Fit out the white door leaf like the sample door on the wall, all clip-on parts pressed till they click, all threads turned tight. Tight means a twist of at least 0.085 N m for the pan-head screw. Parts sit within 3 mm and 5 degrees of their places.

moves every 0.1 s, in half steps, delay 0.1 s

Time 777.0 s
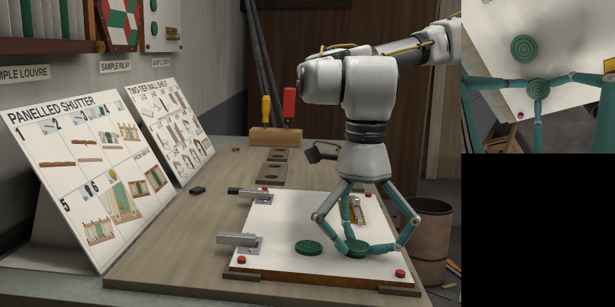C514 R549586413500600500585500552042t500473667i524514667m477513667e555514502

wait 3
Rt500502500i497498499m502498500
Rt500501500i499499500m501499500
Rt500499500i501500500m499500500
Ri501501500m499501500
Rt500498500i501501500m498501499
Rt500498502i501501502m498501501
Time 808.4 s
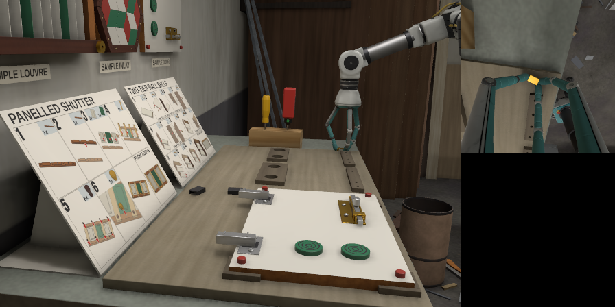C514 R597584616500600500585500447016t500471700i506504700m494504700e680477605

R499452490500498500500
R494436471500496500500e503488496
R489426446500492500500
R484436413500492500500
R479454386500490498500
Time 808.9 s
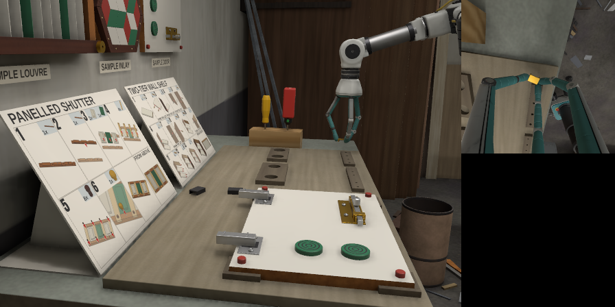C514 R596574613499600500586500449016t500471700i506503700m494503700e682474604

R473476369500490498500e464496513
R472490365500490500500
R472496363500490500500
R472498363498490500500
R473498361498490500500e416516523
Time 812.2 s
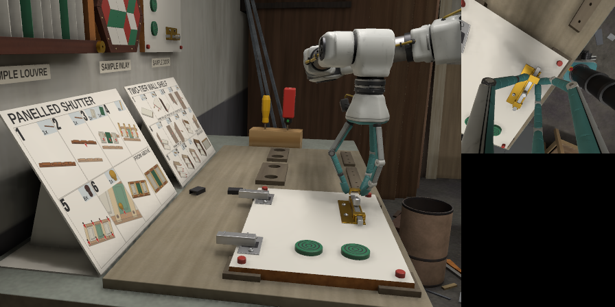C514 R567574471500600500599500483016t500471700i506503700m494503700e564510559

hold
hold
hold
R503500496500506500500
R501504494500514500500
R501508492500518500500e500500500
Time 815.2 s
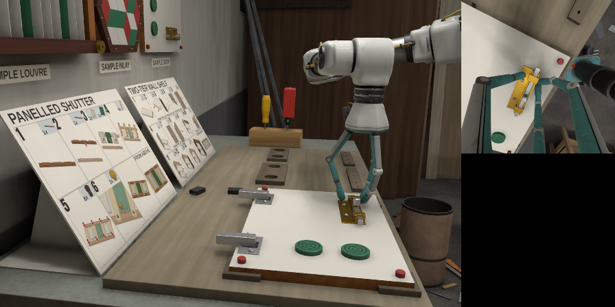C514 R567578471500600500597500474022t500462700i506503699m494503700e564511559

R504472499
R487474504
R470486510
R470494510
hold
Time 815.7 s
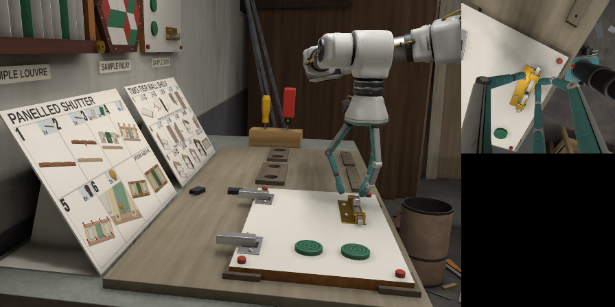C514 R567574471500600500597500474022t500462700i506503699m494503700e564510559

R498498502
hold
hold
hold
R502502498
R503508496
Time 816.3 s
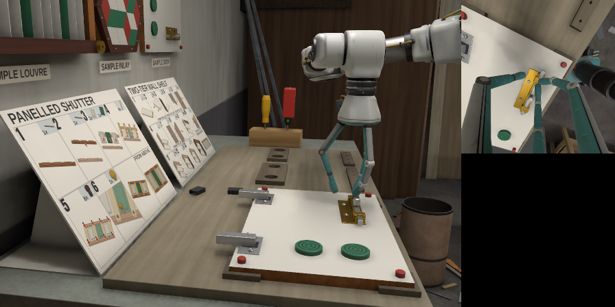C514 R564574472500600500597500474022t500462700i506503699m494503700e564509560

R503516496
R502522498
R502526500
R502534500
R500536500
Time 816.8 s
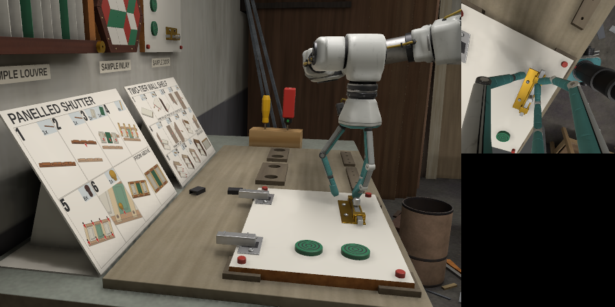C514 R564576472500600499597500474021t500462700i506502698m494502698e565510560

R498538502i499501502
hold
R497534504
R497522504
R497508504
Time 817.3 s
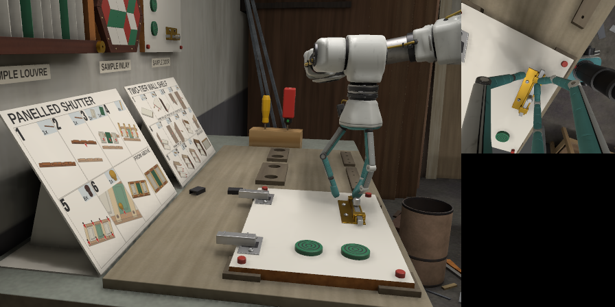C514 R564577472500600499597500474021t500462700i507501697m495501697e565511560

R498490502
R500474502
R502474500
R504478499
hold
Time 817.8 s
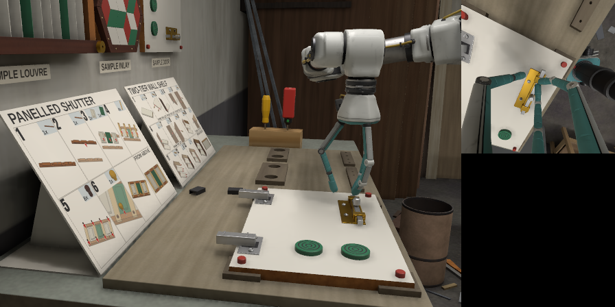C514 R563573472500600499597500474022t500462700i506503700m494503700e564510560

hold
hold
R491484507502486500500
R476472515502472500500
R458468525500462500500
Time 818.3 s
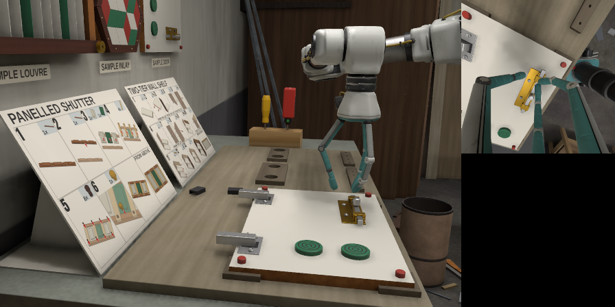C514 R563572473500600500598500478022t500462700i506503700m494503700e564509560

R448476529500456500500
R441486532500454500500
R439492534500454500500
R437496536500454500500
R437496536500454502500e516484528
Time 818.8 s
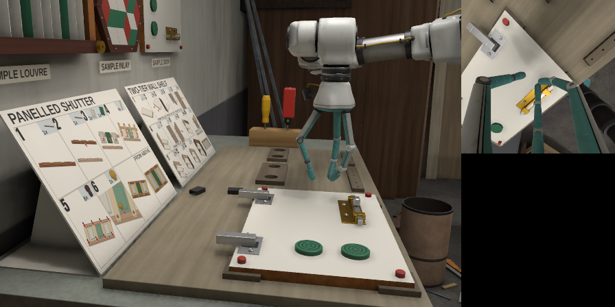C514 R551568479500600500599500510022t500462700i506503700m494503700e566505565

R439496536500452502500
R439498536500452502500
R439498536500452500500
R437498536500454500500
R437498536500454502500
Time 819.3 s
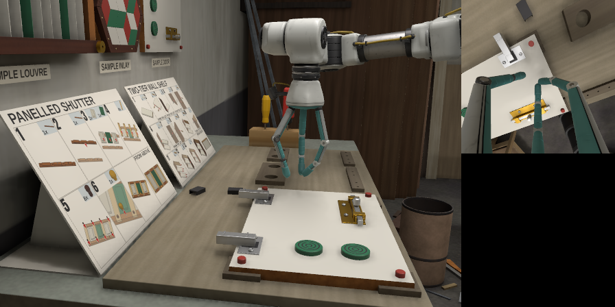C514 R538568487500600500591500541022t500462700i506503700m494503700e569503569

R439498534500452502500
R439498534502452502500
R439496534502452502500
R439498536500454502500
R439498536500454500500
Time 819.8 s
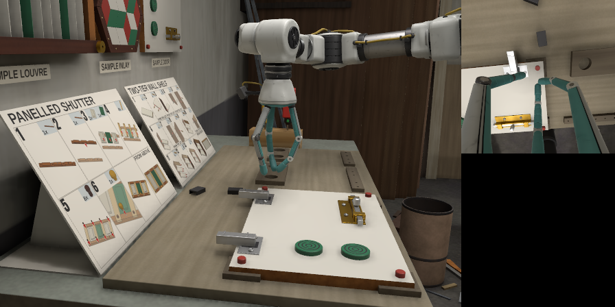C514 R523568495500600500569500572022t500462700i506503700m494503700e569502570

R439500536500454500500
R439502534500452502500
R439508534500452502500
R443516533500452502500
R450530529502452502500
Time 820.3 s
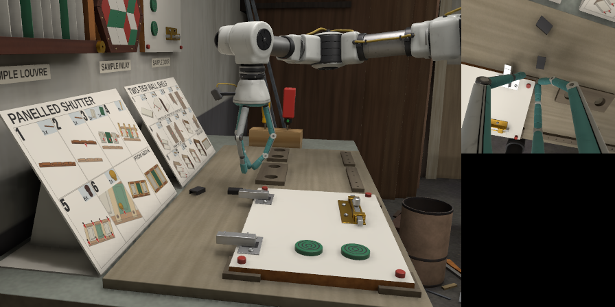C514 R509569503501600500540500592022t500462700i506503700m494503700e569501569

R458542525502454502500
R472546516500460502500
R485542508500468500500
R495528503500480500500
hold
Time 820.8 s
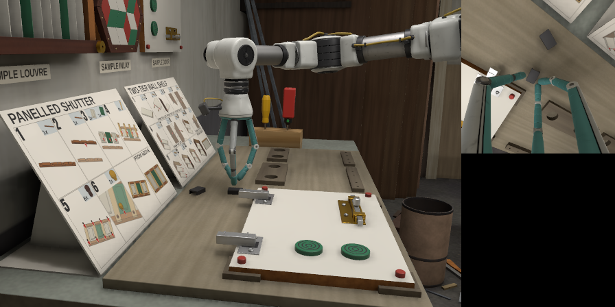C514 R501577508501600500513500599022t500462700i506503700m494503700e568504567

hold
hold
R504508501500498502500
R506518503
R508524503
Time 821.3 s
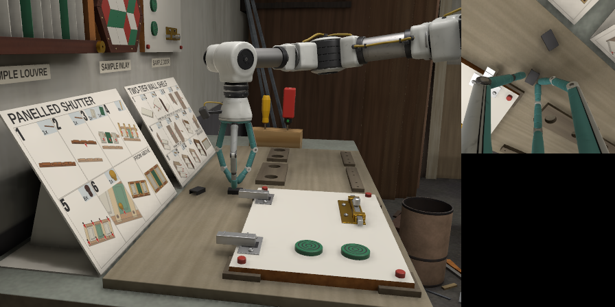C514 R501580508500600500508500600022t500462700i506503700m494503700e568505567

R506522501
R504514499
hold
hold
hold
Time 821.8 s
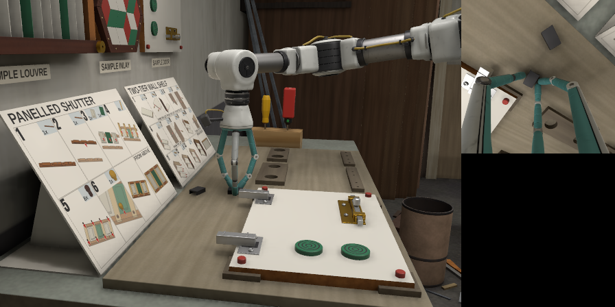C514 R501584508500600500508500600022t500462700i506503700m494503700e568506568

Rt500504500
hold
hold
Rt500503500
Rt500503500
Rt500503500
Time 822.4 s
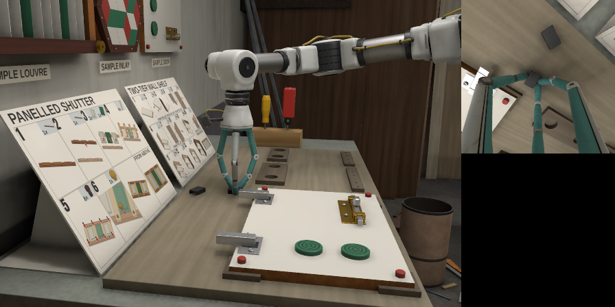C514 R501584508500600500508500600018t500467700i506503700m494503700e568506568

Rt500504500
Ri499500500m501500500
Rt500504499i499500499m502500499
Rt500505499i498500499m502499499
Ri498499499
Ri498497499m502497499
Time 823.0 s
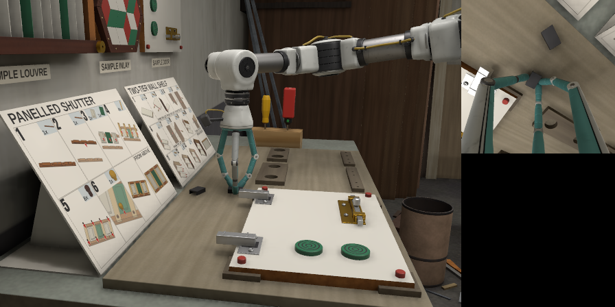C514 R501584508500600500508500600016t500471699i506505700m494505700e568506568

Ri498496499m502496499
R502496498t500503500i499495499m502495499
R502490498
R502480498
R502466498
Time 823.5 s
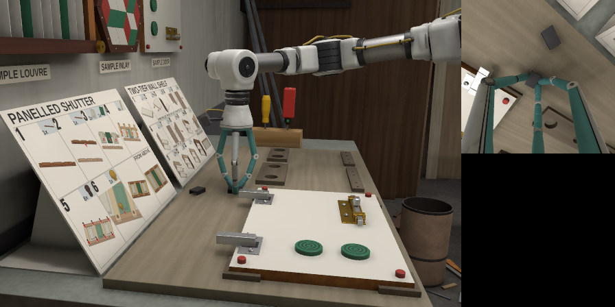C514 R501584508500600500508500600016t500470700i506503699m495503700e568506568

R503454494
R503438476500502500500
R504428454
R503434422500504500500
R502452395502504500500
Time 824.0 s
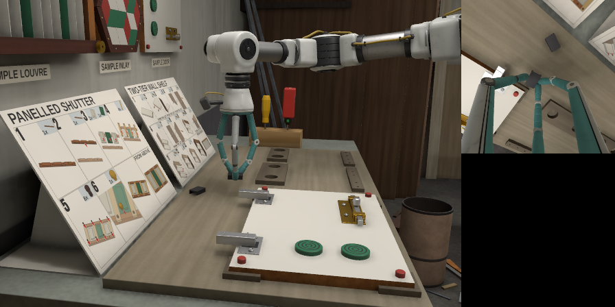C514 R501572504500600500509500600016t500470700i506503699m495503700e567503566

R501472377502504500500e455492415
R502486367502504500500e456494407
R502494367500504500500
R504498367500504500500
R502498367500504500500
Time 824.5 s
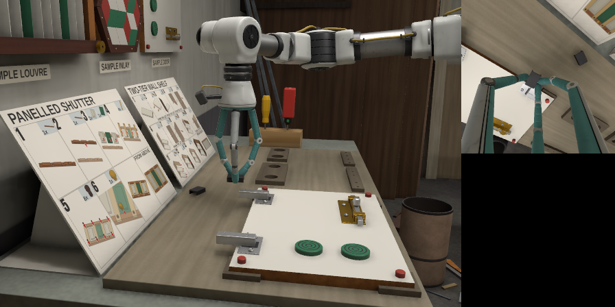C514 R501568477500600500512500599016t500470700i506503699m495503700e558501549

R502498367500504502500
R502496367498504502500
R502496367498504502500
R502498367500504502500
R502500369500504502500
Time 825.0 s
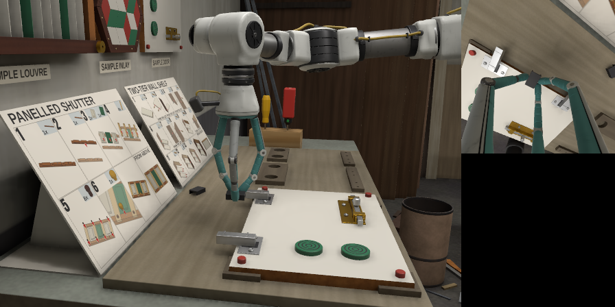C514 R501568449500600500515500599016t500470700i506503699m495503700e552501525

R504506381500504502500
R504510400
R502518428500502502500
R503522452500502502500
R503518476
